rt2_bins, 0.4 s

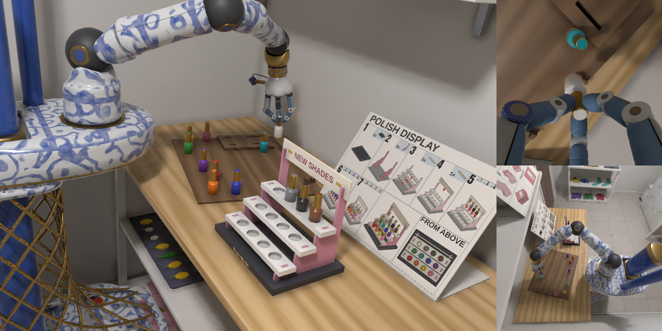R 640 -12 148, 21 4 -98, 98 0 21, 10, tips 0 -13 145, 11 6 145, -12 6 145. Base. Camera -201 -1143 626, 50 76 -42, 86 -51 10

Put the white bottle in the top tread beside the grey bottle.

0 79 75 149 127 130 128 232 128 128 128 128 128 128 128 128 128 128 128 128
